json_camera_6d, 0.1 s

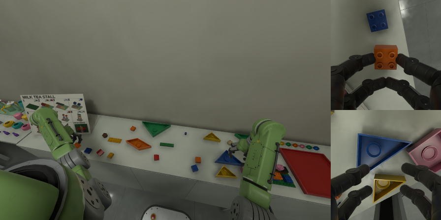R 396 259 608, 0 72 69, 74 47 -48, 44, tips 18 -30 146, 18 30 146, -18 29 146, -18 -29 146. L -581 215 711, -1 72 70, -45 62 -64, 25, tips 19 20 146, 18 -21 146, -18 -5 141, -18 5 141. Base. Camera 723, 0 -72 -70
{"right": {"position": [0.396, 0.259, 0.608], "rotation": [0.673, -0.511, 0.534, 0.739, 0.469, -0.483], "gripper": 0.044, "thumb": [0.018, -0.030, 0.146], "index": [0.018, 0.030, 0.146], "middle": [-0.018, 0.029, 0.146], "ring": [-0.018, -0.029, 0.146]}, "left": {"position": [-0.581, 0.215, 0.711], "rotation": [0.895, 0.315, -0.315, -0.446, 0.621, -0.645], "gripper": 0.025, "thumb": [0.019, 0.020, 0.146], "index": [0.018, -0.021, 0.146], "middle": [-0.018, -0.005, 0.141], "ring": [-0.018, 0.005, 0.141]}, "base": [0.000, 0.000, 0.000]}

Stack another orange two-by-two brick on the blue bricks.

{"right": {"position": [0.395, 0.258, 0.608], "rotation": [0.673, -0.511, 0.535, 0.739, 0.469, -0.483], "gripper": 0.044, "thumb": [0.018, -0.030, 0.146], "index": [0.018, 0.030, 0.146], "middle": [-0.018, 0.029, 0.146], "ring": [-0.018, -0.029, 0.146]}, "left": {"position": [-0.582, 0.215, 0.711], "rotation": [0.895, 0.315, -0.315, -0.446, 0.621, -0.644], "gripper": 0.010, "thumb": [0.019, -0.008, 0.133], "index": [0.018, 0.018, 0.125], "middle": [-0.018, 0.016, 0.127], "ring": [-0.018, -0.016, 0.128]}, "base": [0.000, -0.007, 0.000]}
